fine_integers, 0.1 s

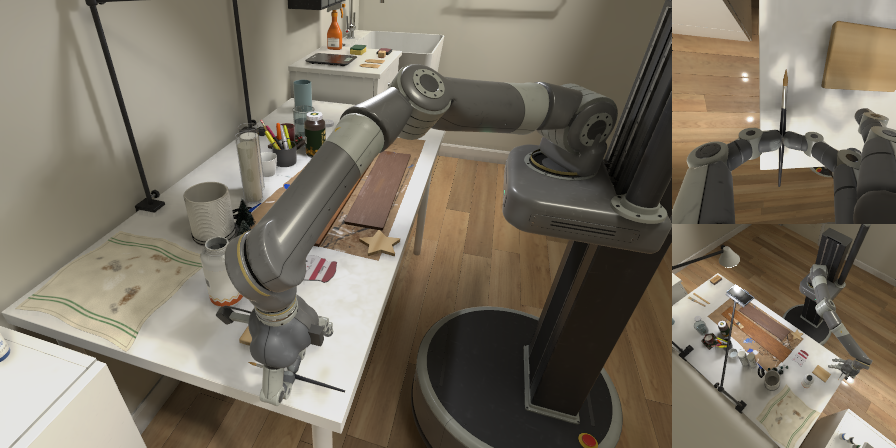R 471 566 40, 0 -13 -99, 2 -99 13, 0, tips 0 -15 158, 30 100 174, 0 9 160, -30 101 173. Camera 248 969 657, 27 -78 -56, -94 -33 -1
47067,56642,4048,30114,273,30,45,0,-1468,15794,3034,10032,17385,0,907,16031,-3034,10133,17314

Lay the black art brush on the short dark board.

47178,54356,5247,30106,-694,-33,0,0,-1236,15636,3034,10094,17367,0,327,15733,-3034,10081,17342
